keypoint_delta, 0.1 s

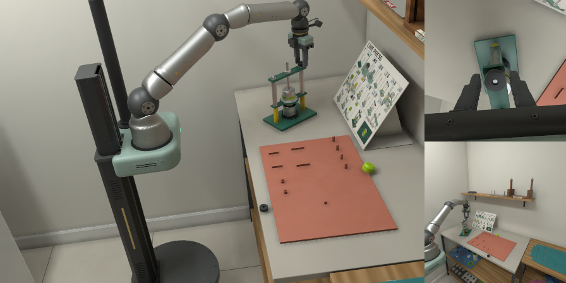R 262 846 1853, 0 100 0, 48 0 -87, 40. Base. Camera 1086, -7 54 84, 99 13 0

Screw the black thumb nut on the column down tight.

R500500500478500481520500519 B500500500
